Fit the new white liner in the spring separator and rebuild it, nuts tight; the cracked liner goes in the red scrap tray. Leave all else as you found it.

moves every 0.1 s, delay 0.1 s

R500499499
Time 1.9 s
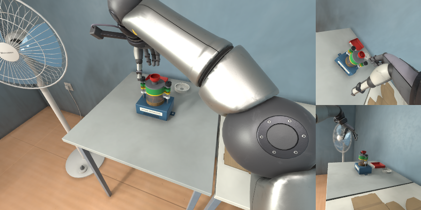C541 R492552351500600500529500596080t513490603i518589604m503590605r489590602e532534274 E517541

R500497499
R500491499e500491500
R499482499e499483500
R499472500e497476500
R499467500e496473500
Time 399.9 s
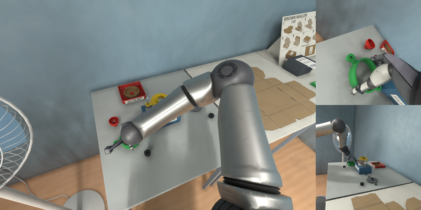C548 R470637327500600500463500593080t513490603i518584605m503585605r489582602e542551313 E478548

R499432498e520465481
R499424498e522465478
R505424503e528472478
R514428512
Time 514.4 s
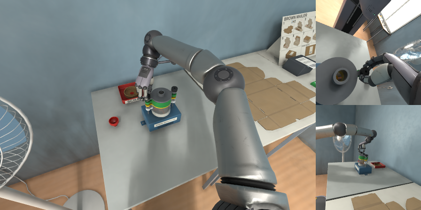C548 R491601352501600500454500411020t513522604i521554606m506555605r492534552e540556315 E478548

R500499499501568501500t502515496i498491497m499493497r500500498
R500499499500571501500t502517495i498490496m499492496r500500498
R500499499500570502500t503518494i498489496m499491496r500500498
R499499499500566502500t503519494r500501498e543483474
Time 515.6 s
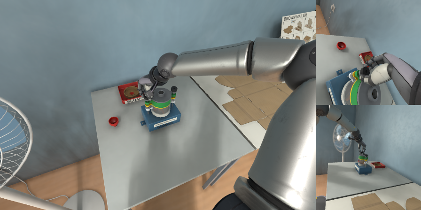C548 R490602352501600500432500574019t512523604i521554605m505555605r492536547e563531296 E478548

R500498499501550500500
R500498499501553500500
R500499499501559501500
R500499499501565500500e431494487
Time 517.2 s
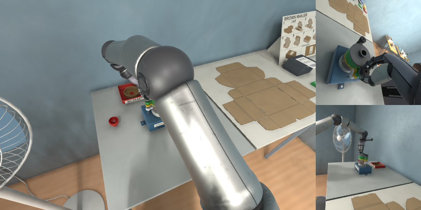C548 R490601352500600501596500471019t512523604i520554606m505555605r492536547e504535296 E478548

hold
hold
R499499498500497500500t504514496i498491497m500493497
R499499498500491500500t501505499i499497499m500498499
R499499498500473500500t500499500i500501500m500501500
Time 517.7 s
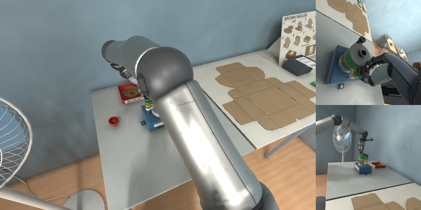C548 R490601352501600500596500471019t512523604i520554606m505555605r492536547e504536297 E478548

R500499498500454500500t500498500i500502500m500502500e509469479
R500499498500440500500t500497500i500503500m500503500
R500499499500433500500t500496500i500504500m500504500e524461473
R500499499500431499500t500494500i500506500m500505500r500499504
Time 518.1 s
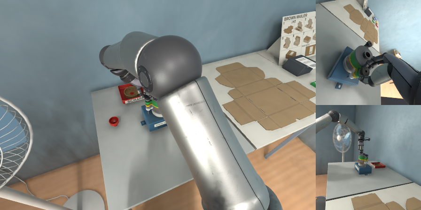C548 R491601352500600501599500510024t512520604i520557606m505558605r492536547e506528291 E478548

R499499498500430499500t500497500i500504500e536467478
R499498498500430499500m501502500r500499504
R498499498499431500500r500499504
R499499498499432500500r500499504e554486497
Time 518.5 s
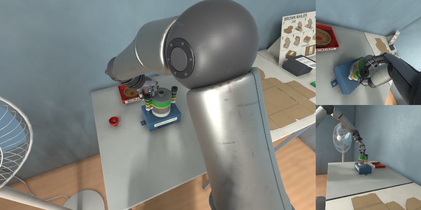C548 R491601353501600501564499577033t512516604i520562606m505562605r492535551e516517284 E478548

R499500498500434500500
R499500498500440500500r500500502
R499499498500447500500r500500501e564512516
R499499499500452500500
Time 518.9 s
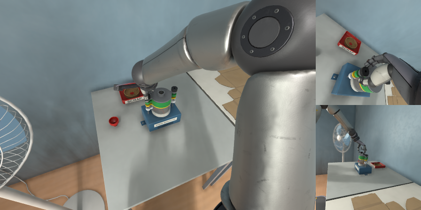C548 R491601352501600500496500600033t512516604i520562606m505562605r492534555e534514284 E478548

R499499499500454500500
R499500500500454500500
R500499500501456500500
R501499501501468500500
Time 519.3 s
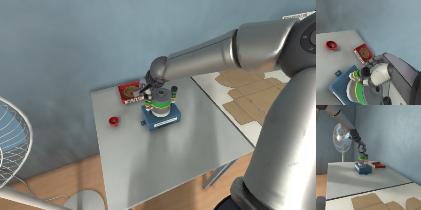C548 R490601352501600499446501584033t512516604i520562606m505562605r492534555e555522291 E478548

hold
hold
R499499499500498500500
hold
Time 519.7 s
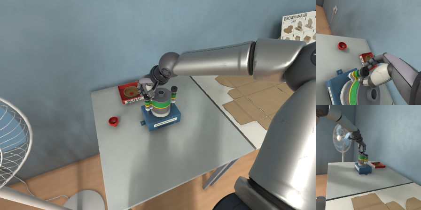C548 R490601352501600500425500566033t512516604i520562606m505562605r492534555e565532296 E478548

hold
hold
hold
Rt500505500i500493499m500495500
R499500499
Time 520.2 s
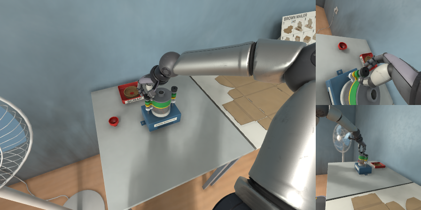C548 R490601352500600500425500566033t512516604i520562606m505562605r492534555e565533296 E478548

Ri500494500m500495500
Rt500504500i500495500m500495500
Rt500504500i500501500m500495500
Rt501500500i500499500m500499500
Rt502521493i498488496m499490496r500500499
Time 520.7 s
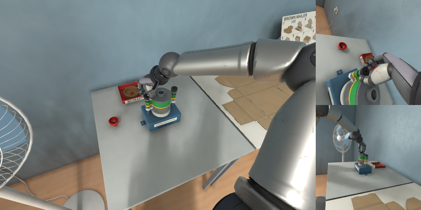C548 R490601352500600500425500566022t512521605i520556606m506556606r492534555e565533296 E478548

Rt505539480i497478492m499481490r500500497
Rt505539480m499481490
R499499500t506539479i497478491m499480490
Rt506540477i496478490m498479489r500500498
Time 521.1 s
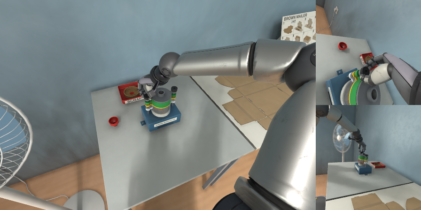C548 R490601352500600500425500566017t512524604i523552605m505554605r492534552e565533296 E478548

Rt506541476m499479489r500500498
Rt508544471i492479490m500476486r500500498
Rt510548465i498473486m498474484r500500498
Rt511549463i498472485m499474484r500500498
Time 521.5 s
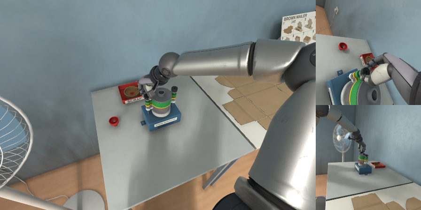C548 R490601352500600500424500565017t511524604i518553605m504554605r492534550e565533296 E478548

Rt510548464r500501498
Rr500501498
hold
R499499500500501500500
R499499500500508500500i494473486r500501499
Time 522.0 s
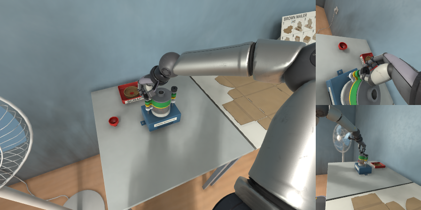C548 R490601352500600500425500566016t512525604i522553605m504554605r492535548e565533296 E478548

R499499500500516500500e485482492
R499499501500522500500
R500499501500525500500
R500499501500526500500
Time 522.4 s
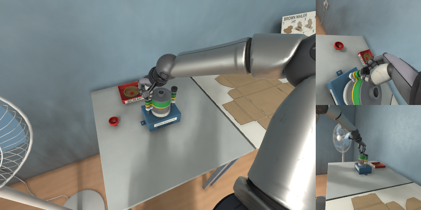C548 R490601352500600500436500577016t509524604i521552605m504555605r492536547e561528294 E478548

R500499501501525500500
R501499501501519500500
hold
Rt516547464m499472483
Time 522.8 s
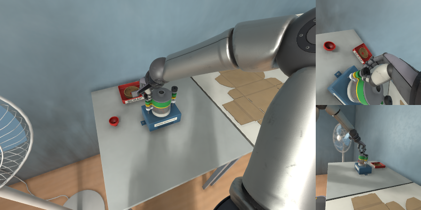C548 R490601352500600500457499590015t506525603i521551605m505556605r492536547e549518289 E478548

hold
hold
hold
Rt517548463i495474486
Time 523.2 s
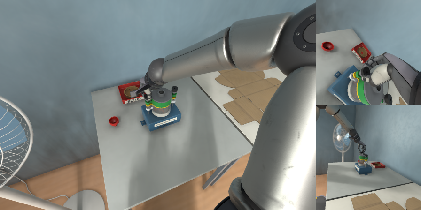C548 R490601352500600501458499591016t506525603i521551605m505555605r492536547e548518288 E478548

hold
hold
R501499501500505500500
R501499501500510500500
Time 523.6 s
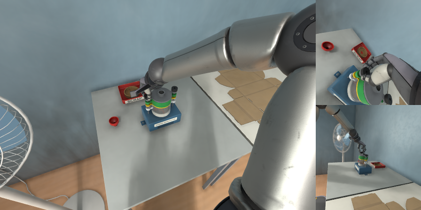C548 R490601352500600501458499591016t509524604i520552605m505555605r492536547e548518288 E478548

R501499501500514499500t515548462i495472484
R501499501500516499500
R501499501500517500500
R501499500500516500500e482494494
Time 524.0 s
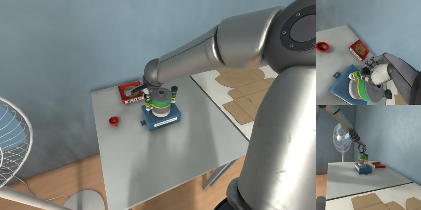C548 R490601352500600500471500596016t510524604i521552605m505555605r492536547e543516286 E478548

R501499500500512500500
hold
hold
hold
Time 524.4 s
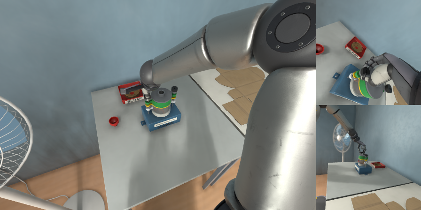C548 R490601352500600500483500598016t510524604i521552605m505555605r492536547e538514285 E478548

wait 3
R501499500500506500500
R501499500500511500500
R501499500500515499500t515548462i495471484
R501499500500516499500
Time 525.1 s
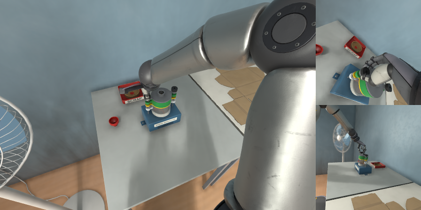C548 R490601352499600500487500599016t511524604i521552605m505555605r492536547e537514284 E478548

R501499500500516500500
R500499499500515500500
R500499499500512500500
hold
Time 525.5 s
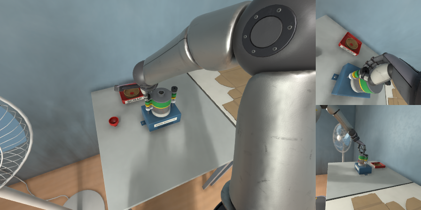C548 R491601352500600500504500600017t516524604i520553605m504553605r492536547e531513283 E478548

hold
hold
hold
hold
Rt509548463i496470483m499475485
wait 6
R500499498500505500500
